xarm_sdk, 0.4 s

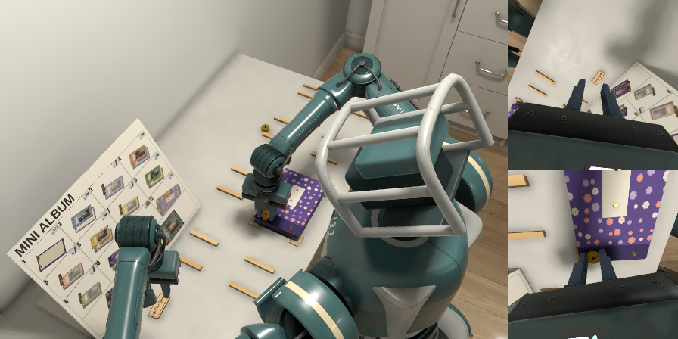R 374 -27 42, 0 0 -100, -90 -45 0, 22. L 329 332 184, -1 0 -100, 73 68 0, 30. Base. Camera -154 524 1149, 46 -44 -77, -70 -71 0
right.set_servo_cartesian([373.9, -26.7, 41.6, -179.8, 0.1, -63.6])
right.set_gripper_position(172)
left.set_servo_cartesian([328.6, 331.9, 183.7, -179.7, -0.4, 133.1])
left.set_gripper_position(230)
base.move(0.0, 0.0, 0.0)

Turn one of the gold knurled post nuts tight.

right.set_servo_cartesian([374.1, -26.7, 41.5, -179.8, 0.2, -113.1])
right.set_gripper_position(2)
left.set_servo_cartesian([328.5, 332.0, 183.5, -179.7, -0.4, 133.1])
base.move(0.0, -0.1, 0.0)
